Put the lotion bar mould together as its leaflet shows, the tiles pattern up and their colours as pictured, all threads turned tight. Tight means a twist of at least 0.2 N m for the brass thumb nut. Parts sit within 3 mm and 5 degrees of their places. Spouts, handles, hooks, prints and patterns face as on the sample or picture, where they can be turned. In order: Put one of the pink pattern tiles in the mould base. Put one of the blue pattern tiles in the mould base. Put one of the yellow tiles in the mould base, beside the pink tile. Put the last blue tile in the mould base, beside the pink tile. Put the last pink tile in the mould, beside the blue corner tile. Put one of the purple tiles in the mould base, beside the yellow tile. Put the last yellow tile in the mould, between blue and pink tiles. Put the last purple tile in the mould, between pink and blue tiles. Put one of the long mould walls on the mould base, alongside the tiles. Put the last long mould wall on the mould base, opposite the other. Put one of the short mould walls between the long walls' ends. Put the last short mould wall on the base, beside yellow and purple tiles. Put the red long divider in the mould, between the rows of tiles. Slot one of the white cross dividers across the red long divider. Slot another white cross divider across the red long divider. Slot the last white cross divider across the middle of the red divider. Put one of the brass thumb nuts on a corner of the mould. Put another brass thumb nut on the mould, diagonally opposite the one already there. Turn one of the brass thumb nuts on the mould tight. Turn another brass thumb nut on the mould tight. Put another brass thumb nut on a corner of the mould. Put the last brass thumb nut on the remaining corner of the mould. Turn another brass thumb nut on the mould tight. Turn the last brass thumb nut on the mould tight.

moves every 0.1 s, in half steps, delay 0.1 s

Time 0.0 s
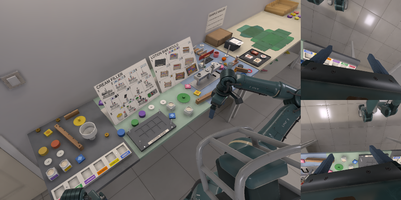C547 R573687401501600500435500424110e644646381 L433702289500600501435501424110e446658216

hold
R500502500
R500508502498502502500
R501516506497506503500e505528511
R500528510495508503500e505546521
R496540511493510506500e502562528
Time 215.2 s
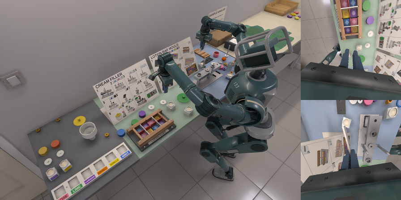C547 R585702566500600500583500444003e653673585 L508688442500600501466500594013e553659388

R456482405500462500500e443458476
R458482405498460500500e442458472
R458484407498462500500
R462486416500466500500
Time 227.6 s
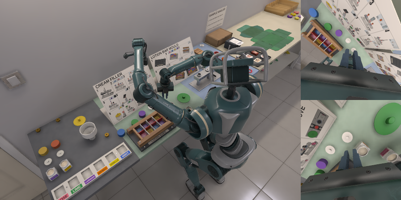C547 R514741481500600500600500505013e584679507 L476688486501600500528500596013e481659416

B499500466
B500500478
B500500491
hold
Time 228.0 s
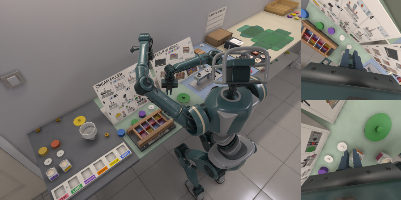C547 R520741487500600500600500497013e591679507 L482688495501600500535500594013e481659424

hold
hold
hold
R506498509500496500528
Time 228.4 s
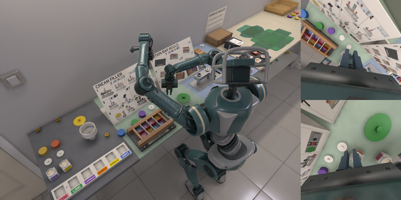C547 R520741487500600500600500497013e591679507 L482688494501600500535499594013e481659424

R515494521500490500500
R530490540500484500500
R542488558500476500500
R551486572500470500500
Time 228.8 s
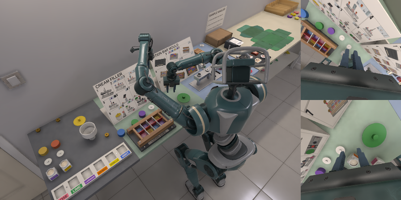C547 R526739495500600500600500510041e598678512 L482688494501600500535499594013e481659424

R559484579500468500500
R562482582500466498500
R560482583500466498500
R562482582500466500500
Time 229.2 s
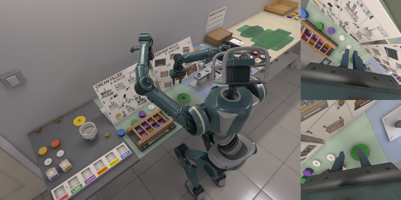C547 R539736514500600500594500535041e613678521 L482688494501600500535499594013e481659424

R561484580500464500500
R563484580500464500500
R564484582500464500500
R564484582502464498500
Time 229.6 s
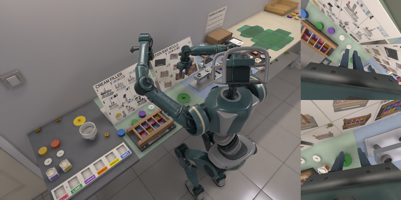C547 R553732532499600500581501559041e628679526 L482688494501600500535499594013e481659424

R563484580502464498500
R563484580500464500500
R564486582500464500500
R564484582500462500500
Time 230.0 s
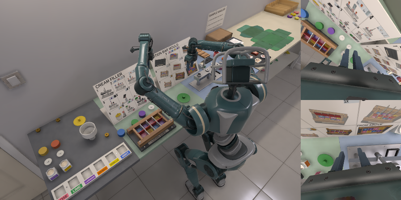C547 R567729550500600500562500579041e638681527 L482688494501600500535499594013e481659424

R564484582500462500500
R564486582500464500500
R565488577500462500500
R570492572502460500500
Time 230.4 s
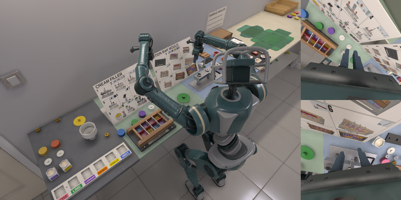C547 R581725568499600499537501593041e643682528 L482688494501600500535499594013e481659424

R574500565502458500500
R580510552500456500500
R586518542500454500500
R588524535502452500500e552506494
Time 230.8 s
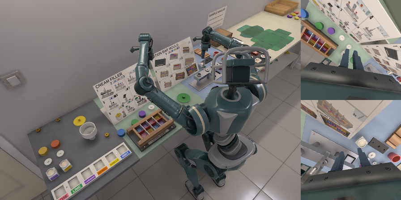C547 R598727580499600499504501600041e650685528 L482688494501600500535499594013e481659424

R592528532502450500500e552510494
R593528528500448500500
R593530528500448500500
R595532528500448500500
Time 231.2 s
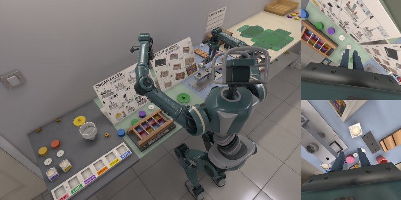C547 R619733587499600500466500594041e662688526 L482688494501600500535499594013e481659424

R594534526500448500500
R596534523502448500500
R595534521502448500500
R585534520500452500500
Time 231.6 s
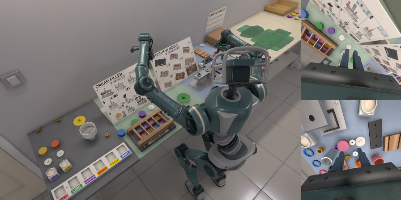C547 R640741593499600500432499574041e670692524 L482688494501600500535499594013e481659424

R572538518500458498500
R550534513500470498500
R532530507500482500500
R515522503500492500500
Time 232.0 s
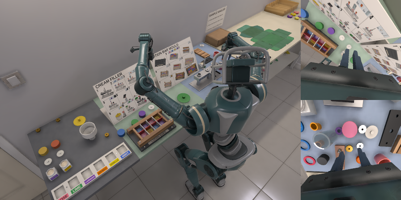C547 R652748596499600500417500555041e672695524 L482688494501600500535499594013e481659424

R504516501
hold
hold
hold
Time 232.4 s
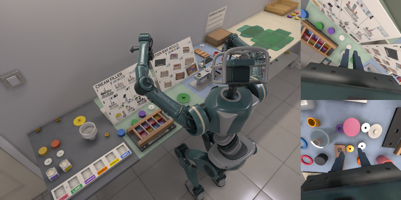C547 R653751596500600499416500555041e672696524 L482688494501600500535499594013e481659424

R500494500502502500500
R500486500500508500500
R500482500500522500500
R498482500500536500500
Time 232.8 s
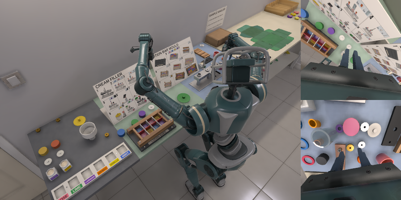C547 R653748596500600500421500561041e672695524 L482688494501600500535499594013e481659424

R502486500500552500500
R502492500500564500500
R502496500500572500500
R502498502500576500500
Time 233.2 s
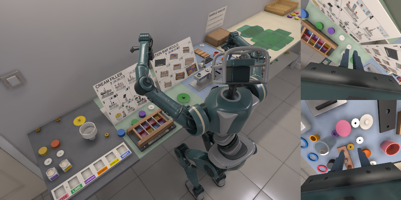C547 R653746596500600500457500590041e672695523 L482688494501600500535499594013e481659424

R502500502500578500500e500490498
R500502500500578500500
R500500500500578500500
R502500500500578500500
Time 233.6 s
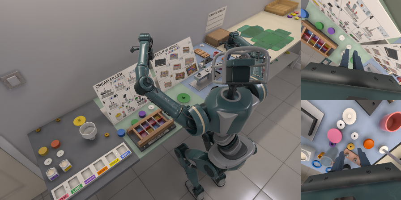C547 R653746596500600500516500599041e672693523 L482688494501600500535499594013e481659424

R502500500500576500500
R502500502500574500500
R502506502500570500500
R502510500500562500500
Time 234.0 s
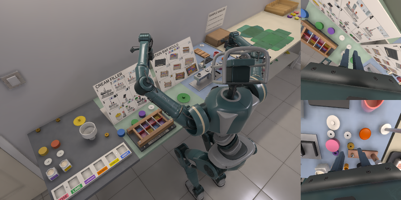C547 R654746596500600500566500575041e672694523 L482688494501600500535499594013e481659424

R502514500500544500500
R500516500500528500500
R500514500500514500500
R500510500500504500500
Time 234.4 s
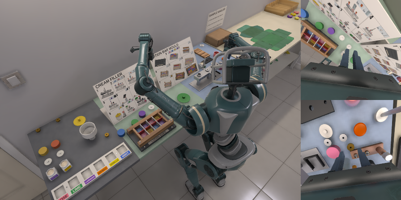C547 R654750596500600500583500556041e672695523 L482688494501600500535499594013e481659424

R500506500
hold
hold
R500504500500502500494
R498510500
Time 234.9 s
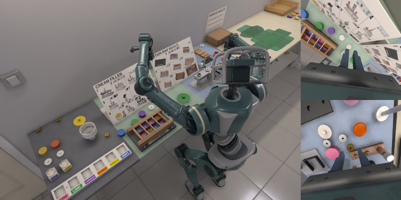C547 R654750596500600500583500556041e672695523 L482688494501600500535499594013e481659424

R498518500500502500500
R500526500
R500530500500502500500
R500532500
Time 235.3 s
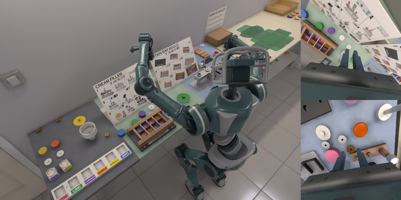C547 R654755596500600500584500555035e672698523 L482688494501600500535499594013e481659424

R498528500
R498522500
R500514500
R500508500
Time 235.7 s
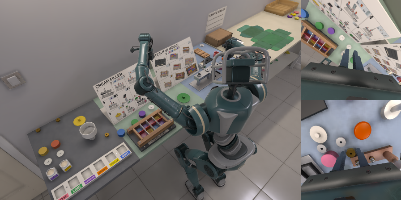C547 R654761596500600500584500554035e672700524 L482688494501600500535499594013e481659424

R500504500
hold
hold
R500500500500502500491
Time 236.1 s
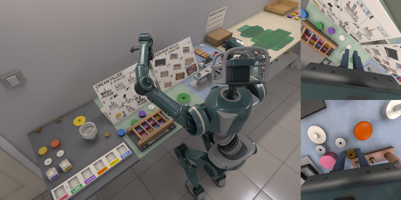C547 R654762596500600500584500554035e672700524 L482688494501600500535499594013e481659424

hold
R500500500500500500491
hold
hold
R500500500500500500491
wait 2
R500488500
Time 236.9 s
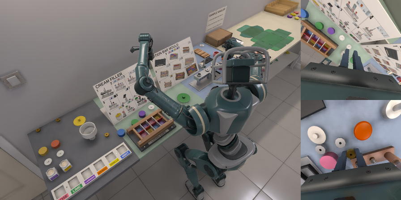C547 R654762596500600500584500554028e672700524 L482688494501600500535499594013e481659424

R500474498
R502452498
R503432495
R509418488
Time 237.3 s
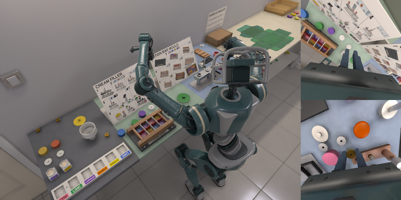C547 R654754596500600500584500554028e673696523 L482688494501600500535499594013e481659424

R517414478
R527416467
R531420458
R531430458
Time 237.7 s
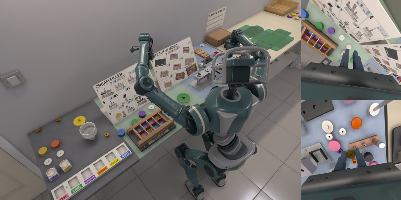C547 R659735590500600501584500554028e682690518 L482688494501600500535499594013e481659424

R528440463
R522456472
R512474483
R505488493
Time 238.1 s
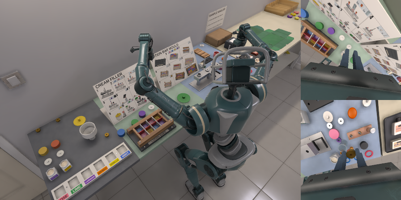C547 R664723583500600501584500554028e687688514 L482688494501600500535499594013e481659424

hold
hold
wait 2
B499502500
B499504499
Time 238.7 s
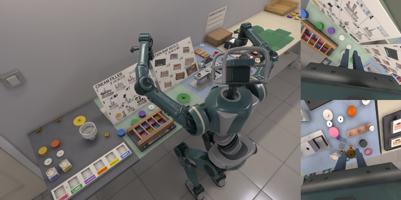C547 R665722582500600500584500554028e687688514 L482688494501600500535499594013e481659423

B498507498
R500500500 B497509498
B497511498
B496513497
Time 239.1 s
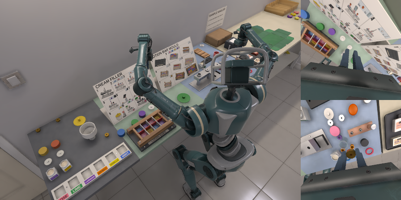C547 R663722580500600500585500553028e685688510 L480688492501600500536499593013e478659421

B495515496
B495517496
B495519496
B494520495
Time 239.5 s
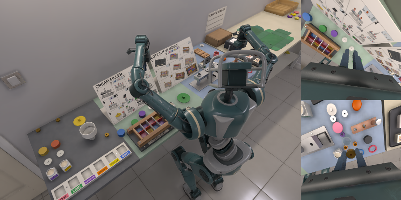C547 R660722574500600500585500552028e680688504 L476688489501600500537499593013e473659417

B493522494
B492524494
B492526494
B492528493
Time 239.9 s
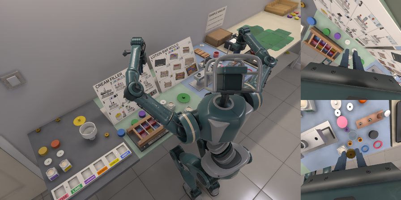C547 R655722565500600500586500551028e674688494 L470688483501600500538499592013e465659412

B491529493
B491530493
B490532492
B490533492
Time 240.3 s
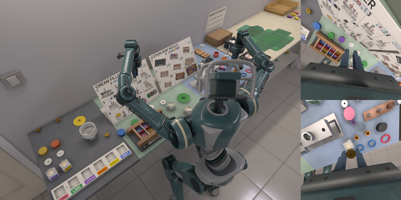C547 R649722554500600500587500549028e666688482 L461688476501600500540499591013e455659405

B490535492
B490536492
B489536491
B489537491
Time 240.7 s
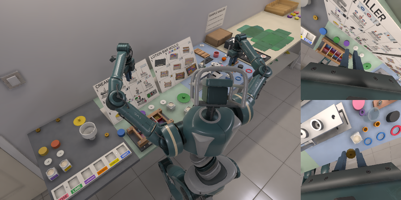C547 R640722541500600500588500547028e656688469 L451688468501600500543499590013e443659397

B489538491
B488538491
B488538490
B488539490
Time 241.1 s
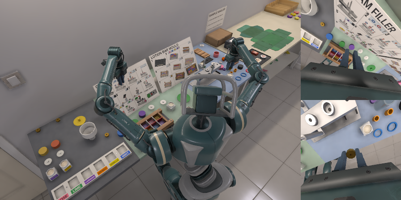C547 R632722527500600500590500544028e645688454 L440688460501600500545499589013e430659389

B488540491
B488540491
B489539490
B489539490
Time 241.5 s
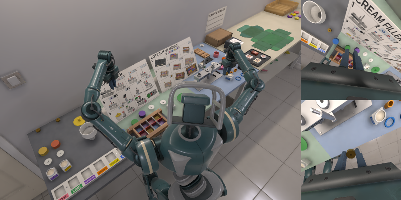C547 R622722513500600500591500541028e633688440 L429688451501600500548499588013e416659381

B488539491
B488539491
B488538491
B489538491
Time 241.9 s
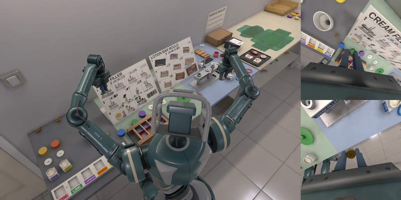C547 R612722499500600500592500539028e621688426 L417688443501600500551499586013e402659373

B489537491
B489536491
B489535491
B490534492
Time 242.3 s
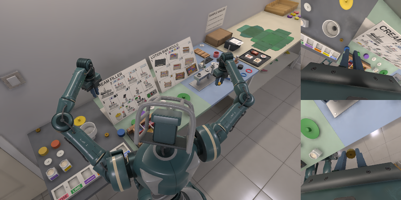C547 R602722487500600500593500536028e609688413 L406688436501600500553499585013e389659367

B491533492
B491532492
B491530493
B491529493
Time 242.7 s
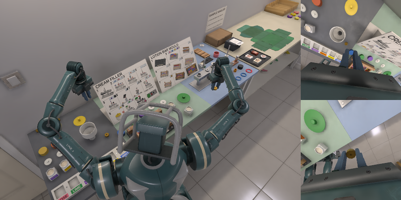C547 R593722476500600500594500534028e599688403 L395688431501600500555499583013e378659361

B491528493
B492526494
B493524495
B493522495
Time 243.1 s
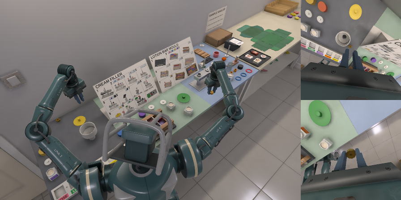C547 R585722467500600500595500532028e590688394 L387688425501600500557499582013e368659357

B494520495
B494518495
B495517496
B496515496
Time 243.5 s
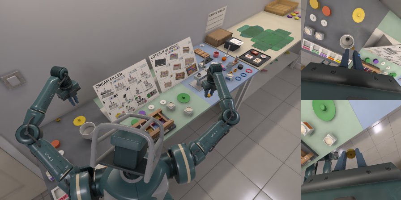C547 R580722461500600500595500530028e583688388 L381688422501600500558499582013e361659354

B496513497
B497510498
B497508498
B498506498
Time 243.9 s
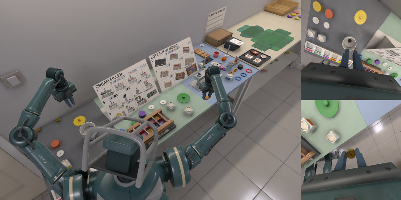C547 R576722457500600500596500530028e580688384 L377688420501600500559499581013e357659352

B499504499
hold
hold
hold
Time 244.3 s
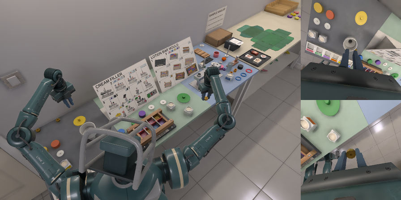C547 R575722456500600500596500529028e579688384 L376688420501600500559499581013e356659352

hold
L495506503498510498528
L487514505498522498500
L476526510495542497500
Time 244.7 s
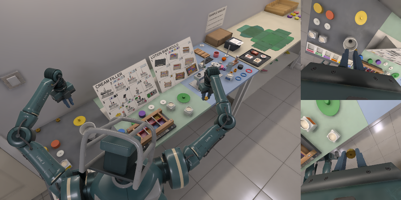C547 R575722456500600500596500529028e579688384 L375689420501600499563500578024e356660352

L466534514493560495500e502512516
L457544520490572494500e507514521
L453546521488582494500
L450550522489586496500
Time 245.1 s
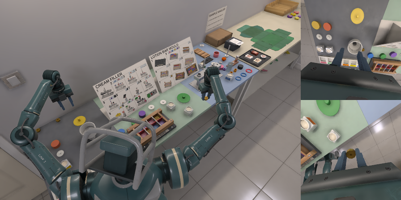C547 R575722456500600500596500529028e579688384 L367697423503600492592501540041e357664358

L450550522489584498500
L448550522488584501500
L446550523488586503500
L446550525488586503500
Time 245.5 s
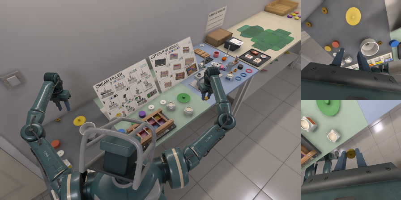C547 R575722456500600500596500529028e579688384 L355708428495598483597501476041e360672365

L446548525489586505500
L447548527492586508500
L445548527494586510500
L445548527496584509500
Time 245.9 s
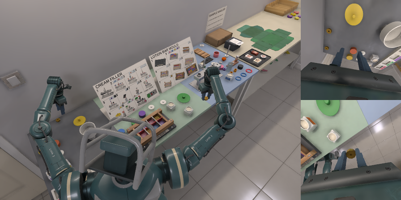C547 R575722456500600500596500529028e579688384 L343719434478596484562501422041e361677368

L446550531496586511500
L448548532498586511500
L448548532501586512500
L450548532503584512500
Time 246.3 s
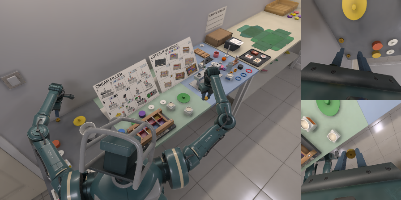C547 R575722456500600500596500529028e579688384 L331730440464593500501501400041e354682364

L452548534505584511500
L454548533505582511500
L460546530504574509500
L468542524506558507500
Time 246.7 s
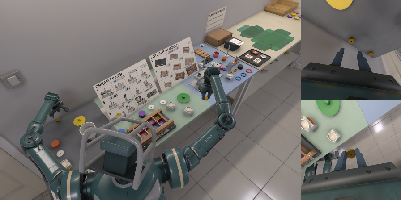C547 R575722456500600500596500529028e579688384 L320741447464590526442500418041e347688358

L477536516505542505500
L490526509503524503500
L497516503500508502500
L500508500500502500500
